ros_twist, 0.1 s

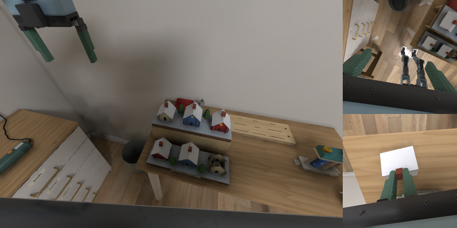R 267 -674 878, 1 0 -100, 4 100 0, 14. L 471 286 1261, 0 0 -100, 0 -100 0, 110. Base. Camera 129 4 1415, 69 3 -72, 5 -100 0

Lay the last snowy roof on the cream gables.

right_twist: {linear: {x: 0.040, y: 0.164, z: 0.133}, angular: {x: 0.00, y: -0.01, z: 0.62}}
right_gripper: {position: 0.009}
left_twist: {linear: {x: 0.000, y: 0.000, z: 0.000}, angular: {x: 0.00, y: 0.00, z: 0.00}}
left_gripper: {position: 0.110}
cmd_vel: {linear: {x: 0.000, y: 0.000}, angular: {z: 0.00}}
